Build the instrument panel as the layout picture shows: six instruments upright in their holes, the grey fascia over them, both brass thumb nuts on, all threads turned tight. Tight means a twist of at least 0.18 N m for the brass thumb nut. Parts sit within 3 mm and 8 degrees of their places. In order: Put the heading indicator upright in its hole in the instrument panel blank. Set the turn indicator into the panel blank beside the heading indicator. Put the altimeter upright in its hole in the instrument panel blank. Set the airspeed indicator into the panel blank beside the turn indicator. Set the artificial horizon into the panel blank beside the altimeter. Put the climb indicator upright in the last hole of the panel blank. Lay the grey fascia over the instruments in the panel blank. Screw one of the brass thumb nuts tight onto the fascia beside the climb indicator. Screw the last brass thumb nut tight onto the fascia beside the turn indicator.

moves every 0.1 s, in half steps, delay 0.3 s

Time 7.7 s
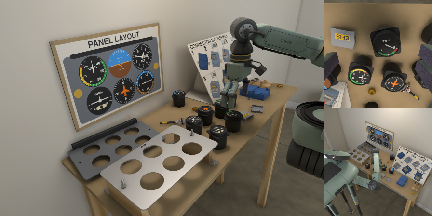C527 R560587428500600500432500427120e643558417

R494446502500504500460
R475442508500518500460
R453456517500536500460e449466523
R425478528500556500460e425482545
R408496535500570500463e412488550
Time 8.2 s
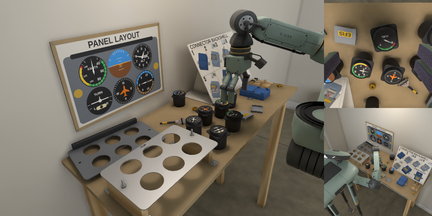C527 R559580428500600500430500429114e642556416

R410510534500570500500e422482536
R423518529502560499500e437488525
R452536519503538501500e465506520
R478548509501518502500e493518514
R494534502
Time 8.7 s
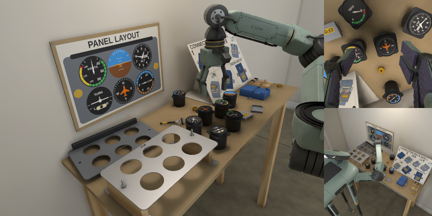C527 R536578436501600500402501480066e620548427

R498512501
hold
hold
R500528500
R500556500
R500564500
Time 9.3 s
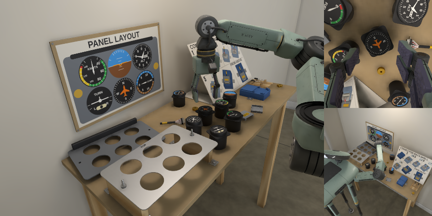C527 R533584437500600500401500488065e619551429

R500552500
R500530500
hold
hold
hold
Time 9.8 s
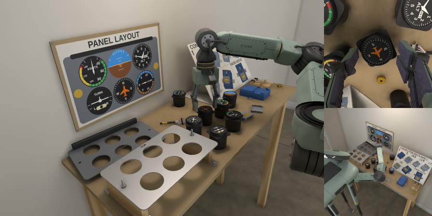C527 R533596437500600500401500488065e621557431

hold
R500500500500500500482
hold
hold
hold
hold
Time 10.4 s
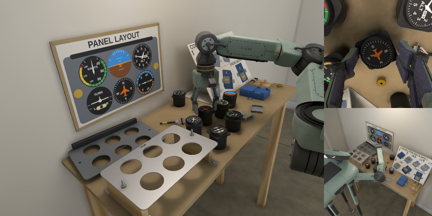C527 R533597438500600500401500488058e621557431

hold
hold
R500500500500500500490
R500494500
R500468500
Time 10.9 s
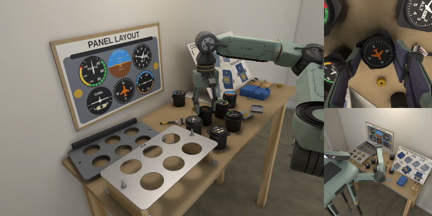C527 R533597438500600500401500488054e621557431

R499434498
R495402487
R488388470500498500500e473440481
R474404439500494500500e464438480
R461436412500492500500e457448485
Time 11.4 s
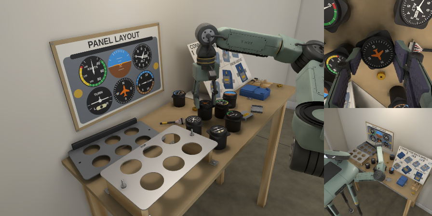C527 R533588437500600500401500488054e620554430

R451468395502490499500
R450490384500488500500e437488510
R447500377498488501500e420504521
R447502379498488501500e409506521
R447500377498488501500e399496510
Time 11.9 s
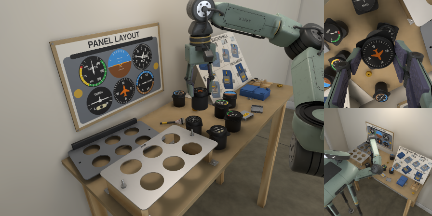C527 R524569417500600501402500481054e610540426

R447500377500488500500e388500506
R445500380498490501500e377506500
R447502383498490501500e373508490
R453502394498490501500e386504479
R459502409498490501500e409496472
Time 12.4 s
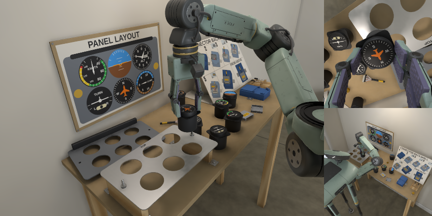C527 R509570381500600501405500470054e578540429

R471512438e433510484
R486522469e452528500
R494520490498498501500e473528507
hold
hold
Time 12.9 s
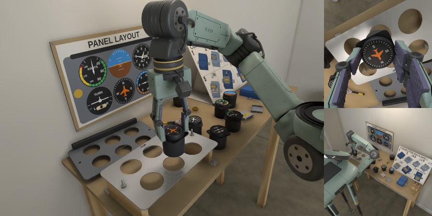C527 R500572361500600500407500464054e556542424

hold
R500514500500502500500
R501530497500504500500
R501536497
R500536500
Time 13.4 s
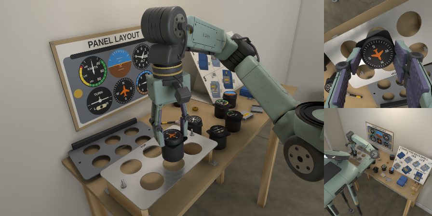C527 R500574361500600500407500463054e555544425

R500546500
R500554500
R500554500
R501542502
R501522502
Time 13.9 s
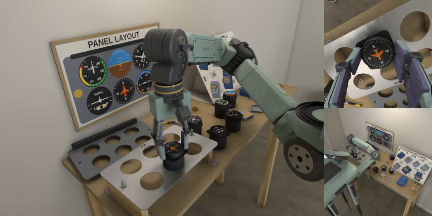C527 R500584360500600500406500465054e555547427

hold
hold
R500500500500500500511
hold
hold
hold
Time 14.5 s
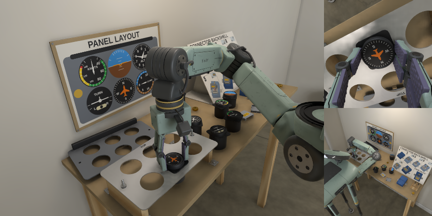C527 R500592361500600500406500465054e555551429

hold
hold
R500486500
R500462500
R510450509
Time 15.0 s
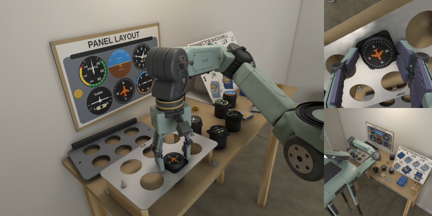C527 R500592361500600500406500465065e555551429

R525460525
R545478549
R566490568
R580498582e608530539
R588500590e638514527
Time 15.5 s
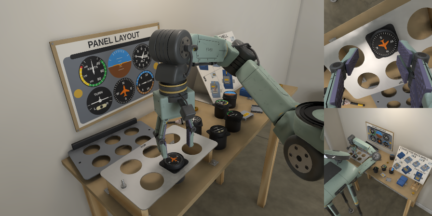C527 R503583364500600500407500464065e558549429

R589500594e659500510
R588500590e660496490
R578508581e643502480
R568520568e618510477
R547536548e588508478
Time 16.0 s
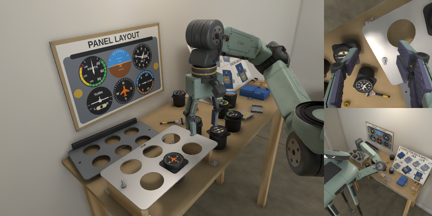C527 R525582387499600499406499465065e589554437

R523550525e559500481
R508544510e532498487
R503524503
hold
hold
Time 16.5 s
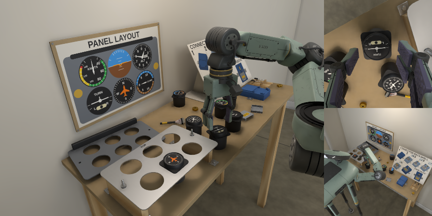C527 R538592400500600500406500465065e619556431

hold
R500516500
R500532500
R500526500
hold
hold
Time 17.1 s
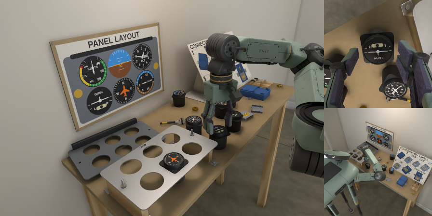C527 R538596400500600500406500465065e619558431

hold
R500500500500500500482
hold
hold
hold
hold
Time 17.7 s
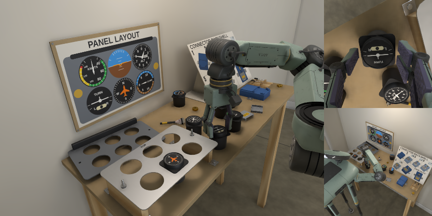C527 R538597400500600500406500465064e619558432

hold
hold
R500500500500500500490
R500480500
R500444500
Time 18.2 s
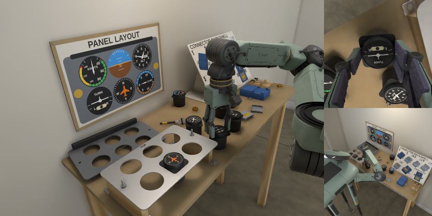C527 R538597400500600500406500465054e619558432

R493410492
R481388480500496500500e463434483
R460396458500492500500e439422481
R435428434500486500500
R414462414500482500500e373454501
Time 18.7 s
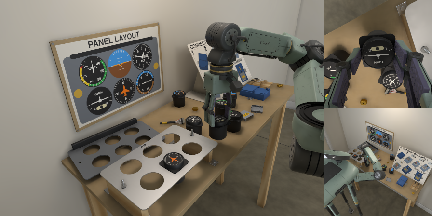C527 R537583399500600500407500464054e617554431

R405486402500480500500e342484509
R403498399501480502500e328506506
R402502399501480502500e333504487
R401500397499480503500e337508468
R399500394499480503500e347504451
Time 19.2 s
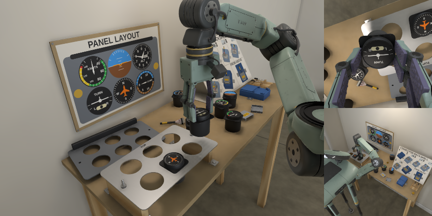C527 R517570379501600500413501451054e590539429

R408504405499482503500e363516447
R421508420499484503500e389516448
R441522439498488501500
R467540466500494500500
R483542485
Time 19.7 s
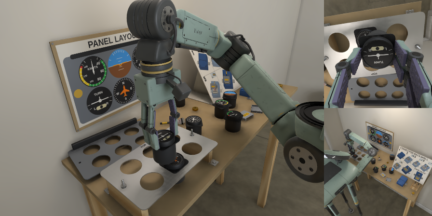C527 R492570353500600500422500437054e548540419

R494524496
hold
R501500502
R501500502500498500500
hold
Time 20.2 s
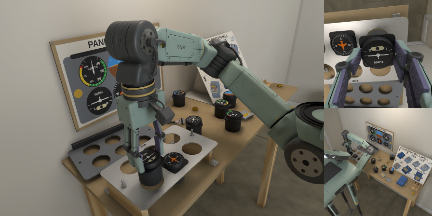C527 R486577346500600500425500434054e537544414

R500498500
R500506500
R500520500
R500538500500502500500
R500552500
